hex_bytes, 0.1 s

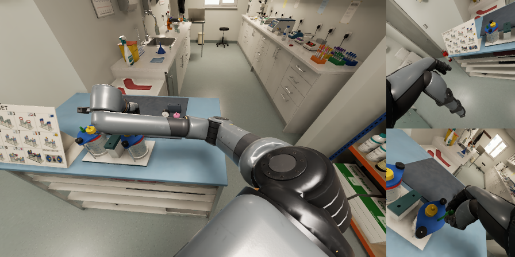R -263 407 433, -3 100 1, -2 -1 100, 5, tips 17 34 123, 25 58 124, 6 54 124, -14 43 56. L -577 225 -125, 0 100 0, 62 0 -79, 96, tips 17 13 122, 29 -106 123, 6 -107 125, -18 -107 121. Base. Head -38 45. Camera 629, 0 71 71, 100 0 0

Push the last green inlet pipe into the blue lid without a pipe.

800800800800800800FFF800800800800800800800800800800800800800800800800800800000800800800800800800800800800800800800800800800800800
